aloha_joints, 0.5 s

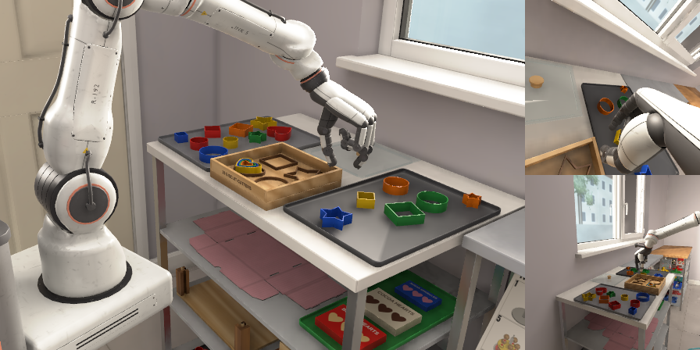R joints 15 8 106 -50 51 53, 613 -224 932, 2 1 -100, 51 -86 0, 20, tips 21 37 176, 22 95 178, 9 62 105, -14 57 93, -30 56 84. Torso joints 384. Base. Camera -435 -804 1391, 72 57 -39, 63 -78 3
[0.259, 0.132, 1.847, -0.872, 0.892, 0.931, 0.15, 0.021, 0.037, 0.176, 0.022, 0.095, 0.178, 0.009, 0.062, 0.105, -0.014, 0.057, 0.093, -0.030, 0.056, 0.084, 0.384, 0.000, 0.000, 0.000]

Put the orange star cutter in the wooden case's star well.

[0.417, 0.391, 1.511, -0.803, 0.894, 0.755, 0.15, 0.021, 0.037, 0.176, 0.021, 0.096, 0.178, 0.009, 0.062, 0.106, -0.014, 0.057, 0.094, -0.030, 0.055, 0.084, 0.384, 0.000, 0.000, 0.000]
